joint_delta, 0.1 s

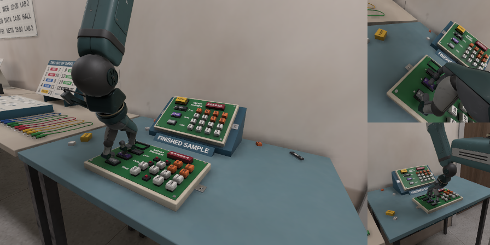R joints -19 73 132 -55 17, 349 125 33, -15 13 -98, 99 10 -13, 16, tips 17 25 107, 17 69 111, 6 43 74. Torso joints 842. Base. Camera 63 -249 272, 82 50 -29, 53 -85 5

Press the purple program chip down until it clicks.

R508475515515505505t500500500i498509503m500500500 B500500500
